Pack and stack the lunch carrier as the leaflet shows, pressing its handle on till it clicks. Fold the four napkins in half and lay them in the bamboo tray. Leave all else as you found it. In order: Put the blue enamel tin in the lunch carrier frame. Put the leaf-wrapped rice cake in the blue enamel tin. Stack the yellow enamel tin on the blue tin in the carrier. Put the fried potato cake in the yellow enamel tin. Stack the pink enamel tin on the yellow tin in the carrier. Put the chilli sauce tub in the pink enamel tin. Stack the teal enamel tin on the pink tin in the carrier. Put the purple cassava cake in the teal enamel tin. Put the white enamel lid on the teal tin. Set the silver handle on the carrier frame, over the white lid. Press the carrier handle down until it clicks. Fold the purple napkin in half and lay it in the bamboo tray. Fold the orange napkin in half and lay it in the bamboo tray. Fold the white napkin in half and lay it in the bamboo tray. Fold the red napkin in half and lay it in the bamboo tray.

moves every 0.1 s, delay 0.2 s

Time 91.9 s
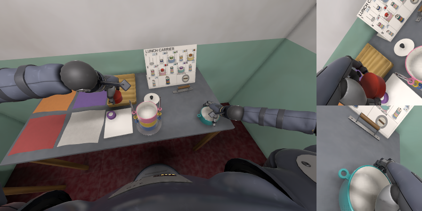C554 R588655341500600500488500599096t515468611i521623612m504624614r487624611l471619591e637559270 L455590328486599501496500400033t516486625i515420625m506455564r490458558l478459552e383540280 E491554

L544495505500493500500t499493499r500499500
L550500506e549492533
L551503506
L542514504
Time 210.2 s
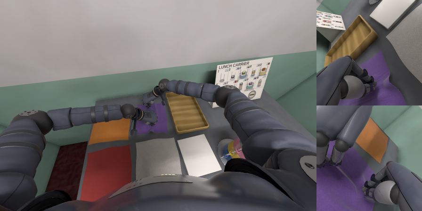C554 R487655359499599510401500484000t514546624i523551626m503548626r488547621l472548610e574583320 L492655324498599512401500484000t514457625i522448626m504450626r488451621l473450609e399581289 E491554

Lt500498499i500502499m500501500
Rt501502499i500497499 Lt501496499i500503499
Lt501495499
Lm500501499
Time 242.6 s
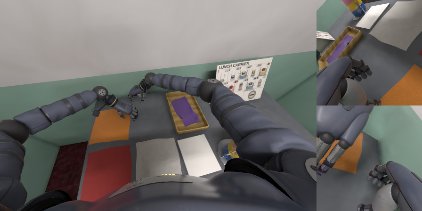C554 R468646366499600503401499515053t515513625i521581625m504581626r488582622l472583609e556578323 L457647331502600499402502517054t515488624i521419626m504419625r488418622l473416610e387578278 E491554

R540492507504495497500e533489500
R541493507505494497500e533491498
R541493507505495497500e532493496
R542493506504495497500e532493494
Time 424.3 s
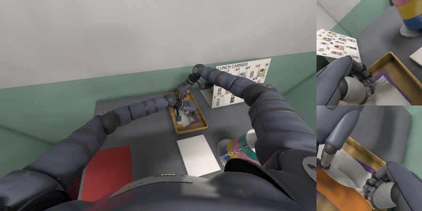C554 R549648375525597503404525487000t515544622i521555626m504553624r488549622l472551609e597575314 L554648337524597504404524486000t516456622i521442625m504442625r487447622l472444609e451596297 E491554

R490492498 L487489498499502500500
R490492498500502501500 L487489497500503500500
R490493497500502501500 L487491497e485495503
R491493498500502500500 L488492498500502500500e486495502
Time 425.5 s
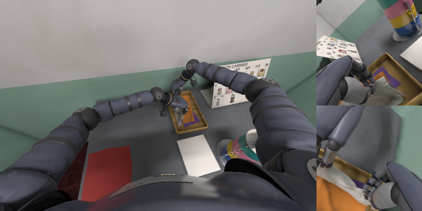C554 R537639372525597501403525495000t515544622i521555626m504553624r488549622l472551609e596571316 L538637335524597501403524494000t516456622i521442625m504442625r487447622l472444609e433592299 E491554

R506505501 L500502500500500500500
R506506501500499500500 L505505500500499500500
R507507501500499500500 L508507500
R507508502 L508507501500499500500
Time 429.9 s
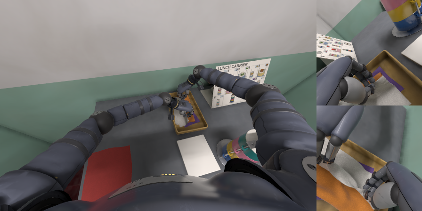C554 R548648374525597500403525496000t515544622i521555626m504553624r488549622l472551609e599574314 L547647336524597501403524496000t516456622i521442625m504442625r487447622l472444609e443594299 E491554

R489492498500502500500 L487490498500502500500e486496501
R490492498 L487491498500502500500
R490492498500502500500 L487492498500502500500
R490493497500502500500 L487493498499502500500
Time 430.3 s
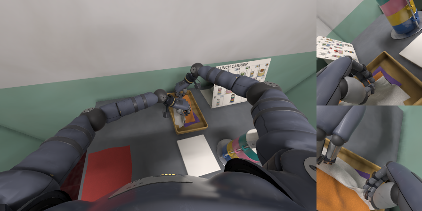C554 R544645373525597500403525498000t515544622i521555626m504553624r488549622l472551609e599573314 L542643336524597501403524497000t516456622i521442625m504442625r487447622l472444609e438593299 E491554

R490493497500502500500 L487493498499502500500
R490493497500502500500 L487493498500502500500
R490493498 L487493498
R491494498500501500500 L487494498500502500500
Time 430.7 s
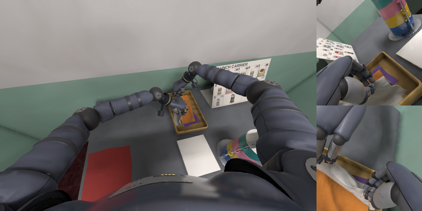C554 R540642372525597499403525501000t515544622i521555626m504553624r488549622l472551609e598572315 L536640335524597500403524500000t516456622i521442625m504442625r487447622l472444609e433592299 E491554

R493496498500501500500 L489495498
R497500499 L491496498
R501503500 L497500499
R505506501500499500500e500500500 L503505500
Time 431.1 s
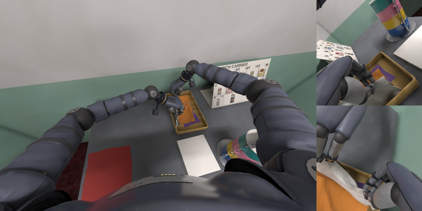C554 R536639371525597499403525503000t515544622i521555626m504553624r488549622l472551609e597571315 L531637334525597500403525502000t516456622i521442625m504442625r487447622l472444609e428591298 E491554

R507507502e500498501 L507508501
R507507502500499500500e501501499 L508508501500499500500
R508508502 L508508501
R509508502500499500500 L508508501500499500500
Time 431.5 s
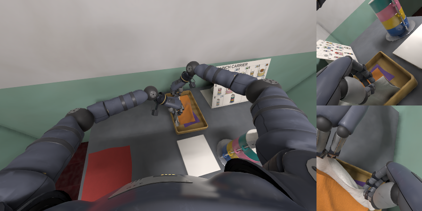C554 R537642372525597499403525502000t515544622i521555626m504553624r488549622l472551609e597571315 L532639334525597499403525502000t516456622i521442625m504442625r487447622l472444609e428592298 E491554

R509508502 L509510501
R509508501 L511510501500499500500
R509508501 L511510501
R509507502 L511510501
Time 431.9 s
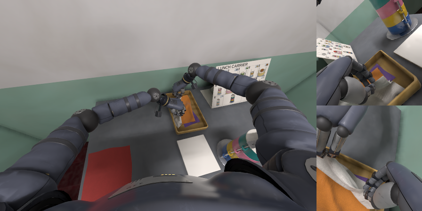C554 R541645372525597499403525501000t515544622i521555626m504553624r488549622l472551609e598572315 L535642334525597499403525501000t516456622i521442625m504442625r487447622l472444609e433593298 E491554

R509506502 L510510502
R509506502 L511508502
R510506502 L511507502
R510506501 L512506502e513498502
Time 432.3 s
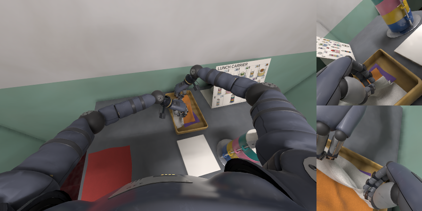C554 R545648373525597499403525501000t515544622i521555626m504553624r488549622l472551609e598574314 L540647335525597499403525500000t516456622i521442625m504442625r487447622l472444609e438596297 E491554

R510505501 L511506502e512497503
R509505502 L511507502e512498501
R508505502 L510508502
R507505501 L508508502
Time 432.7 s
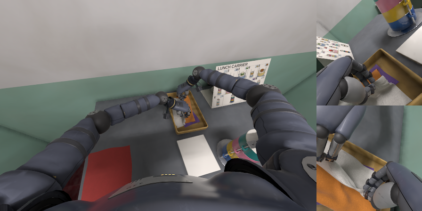C554 R549651374525597499403525501000t515544622i521555626m504553624r488549622l472551609e599575313 L545650336525597499403525500000t516456622i521442625m504442625r487447622l472444609e444595298 E491554

R508505501 L507508501
R508505501 L506508501
R506504500500501500500 L505507501501501500500
R505503500 L504507501
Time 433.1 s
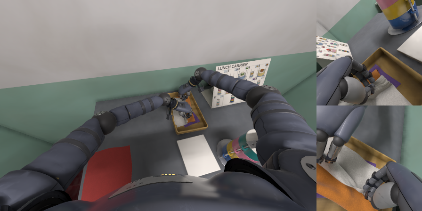C554 R553653375525597499403525501000t515544622i521555626m504553624r488549622l472551609e599576312 L549654337525597499403525500000t516456622i521442625m504442625r487447622l472444609e449596297 E491554

hold
hold
hold
hold
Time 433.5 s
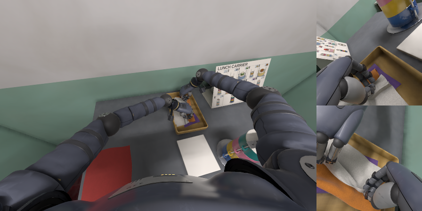C554 R555655375525597499403525501000t515544622i521555626m504553624r488549622l472551609e600577312 L551656337525597500403525501000t516456622i521442625m504442625r487447622l472444609e453597296 E491554

hold
L500500500
R500500500
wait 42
R501500500 L502501500
R502500500 L505502500
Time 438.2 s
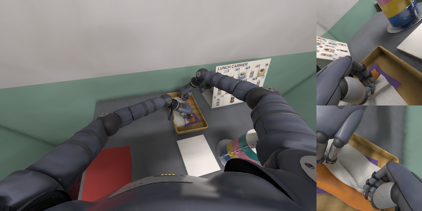C554 R555655375525597499403525501000t515544622i521555626m504553624r488549622l472551609e600577312 L551656337525597500403525501000t516456622i521442625m504442625r487447622l472444609e453597296 E491554

R503500500 L506502500
R503500500t502511496 L506501500
R502500500t501506498i500493497m500500499r500503500l500503500 Lt500496499i499506499m500502499r500498500l500499500
Rt500497501i500500499m500505501r500508500l500507500 Lt499504502i500501500m501500500r500495500l500495500
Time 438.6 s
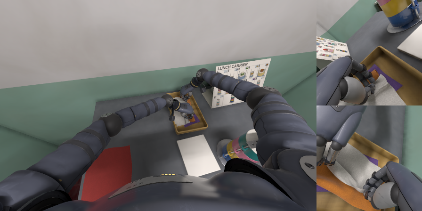C554 R556655375525597499403525501000t515544622i521555626m504553624r488549622l472551609e600577312 L553657337524597500403524501000t516456622i521442625m504442625r487447622l472444609e455598296 E491554

Rt500490502i500504500m500507501r500508500l500509500 Lt499510502i500498500m500498500r500493500l500493500
Rt500489502i500504500m500507501r500509500l500506500 Lt499511502i500497500m500497500
Rt500491501m500504500l500506500 Lt499508501
Rt500497500 Lt500503500m500499500
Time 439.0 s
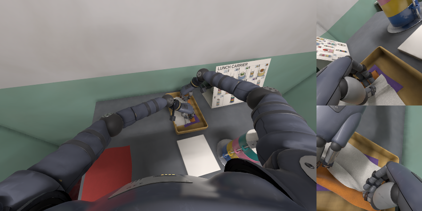C554 R556655375525597499403525501005t515538624i521558625m504558625r488557622l472558609e600577312 L553657338525597500403525501006t515462623i521442625m504441625r487441622l472439609e456598296 E491554

hold
Rt500497500i500503500m500503500r500503500l500504500 Lt500503500i500497500m500497500r500496500l500497500
R500499500 L501499500
R501499500i500503499m500503500r500503500l500503500 Li500497500m500497500r500496500l500497500
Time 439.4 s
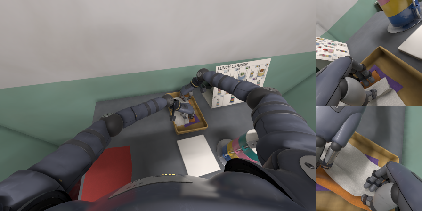C554 R556655375525597499403525501013t515533624i521560626m504561625r488561622l472563609e600577312 L553657338525597500403525501013t515467624i521439625m504439625r487440622l472437609e456598296 E491554

R503499501i500502500 L502499500l500498500
R504499501t500499500 L502499501t500501500
R506499501 L503498501
R508499501 L504498501
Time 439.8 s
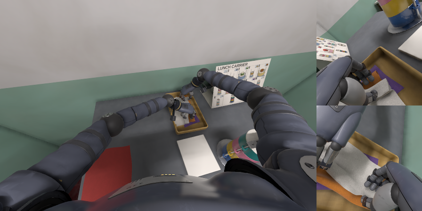C554 R557654375525597499403525501019t515530624i521564625m504564625r488565622l472567609e600577312 L554657338524597500403524501019t515470624i521436625m504436625r487435622l472433609e456597296 E491554

R509499501 L505498500
R509499501 L505497500
R508498501 L503496501
R505497501t500498500i500501500m500502500r500502500l500502500 L502494501t500502500i500498500m500498500r500499500l500499500
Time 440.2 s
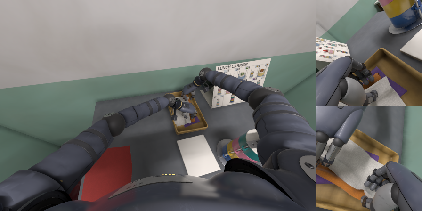C554 R561654376525597499403525502020t515529624i521564626m504564625r488565622l472567609e601576311 L556656338525597500403525501019t515470624i521436625m504436625r487435622l472433609e458597296 E491554

R502493501 L501490500
R499488500t500497500i500503500m500503500r500503500l500503500 L499485499t500504500i500497500m500497500r500497500l500497500
R495483499e505489500 L495482499
R492482498 L492482498e485490509
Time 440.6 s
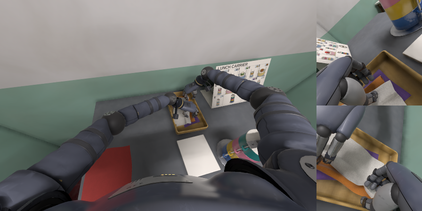C554 R563652376525597499403525501023t515528624i521565626m504566625r488566622l472568609e602576311 L556653338525597500403525501023t515472624i521434625m504434625r487434622l472432609e458596297 E491554

R494488498 L494488499i500499500
hold
L501500500499500500500
hold
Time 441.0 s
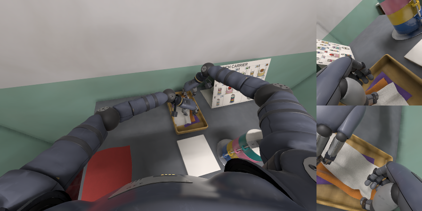C554 R561646376525597499403525501026t515526624i521567626m504568625r488568622l472570609e604572311 L554646338525597500403525501027t515474624i521432625m504433625r487432622l472430609e453592300 E491554

L500500499
R499500500
hold
R499500500t500499500i500501500m500501500r500501500l501501500 Lm500499500r500499500l500499500
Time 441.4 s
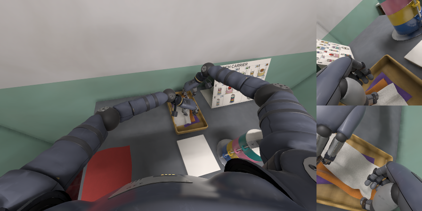C554 R560646376525597499403525501026t515526624i521567626m504568625r488568622l472570609e604572311 L554647338524597499403524501027t515474624i521432625m504433625r487432622l472430609e453592300 E491554

R497499499500499500500 L498499500
R493497498t500498500i500502500m500502500r500502500l500503500 L494497498500499501500t500502500i500498500m500497500r500498500l500497500
R485494497500498501500l500502500 L488493496500497501500
R478491496500497502500t501496500i500504500m500503500r500504500l500504500 L483491494500496501500t500504500i500496500m500496500r500496500l500496500
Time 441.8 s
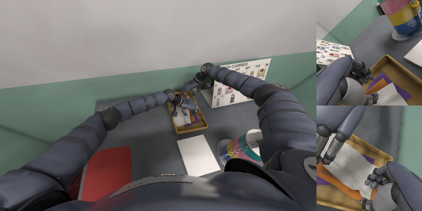C554 R559646375525597499403525501028t514525624i521568626m504569625r488569622l473571609e603572311 L553646337524597500403524500028t515475624i521432625m504431625r487431622l472429609e451592300 E491554

R473489496500496502500i500503500r500503500 L478490492500496502500
R471489495500496502500t500496500i500504500m500504500r500504500l500503500 L475488491500496503500t500505500i500495500m500496500r500496500l500496500
R469490493500496502500t500497500l500503500 L472489490499496503500m500497500r500497500
R468492492500497502500t500496500i500503500m500504500r500503500l500503500e492498505 L471491489499497503500t501504500i500496500m500496500r500496500l500496500
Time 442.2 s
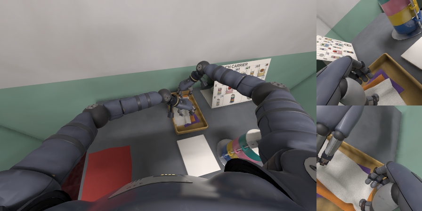C554 R550642374522597500403522496035t515522624i521572626m504571625r488573622l473575609e602572312 L546642335522598501403522495035t515478624i521428625m504428625r487427622l472425609e443590301 E491554

R466493490500497503500t500496500i500504500m500504500r500504500l500504500e491498506 L468494486499497503500t501504500i500496500m500496500r500496499l500496500
R463494487500497504500e491499506 L465496485500497503500t500504500i500496500m500496500r500496499l500496500
R461496485499497504500t500495500i500505500m500504500r500505500l500505500 L463497484500498503500t500505500i500496500m500496500r500495500l500496500e464489494
R460497484499498505500 L463497483499499504500i500497500m500497500l500497500e466490492
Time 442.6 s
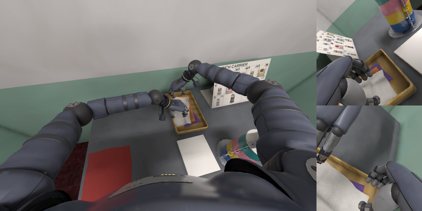C554 R533639369518598501402518491045t515517624i521577626m504577625r488577622l472579609e597571315 L530639329517599502402517489047t515484624i521422625m504422625r487422621l472420609e424585300 E491554

R460498484499498505500t500494500i500505500m501505500r500505500l500505500 L464498484499499504500t500505500i500495500m500495500r500495500l501496500e468493489
R460499484500498504500t500497500i500503500r500503500 L464498484499498504500i500497500m500497500r500497500e468493487
R460499483500498504500t500494500i500505500m500506500r500505500l500504500 L464498483499498504500t500506500i500495500m500495500r500495500l500495500e468492486
R460498483499498505500t500497500i500503500m500503500r500503500 L463499483499498504500t500503500i500497500m500497500r500498500l500497500e469492484
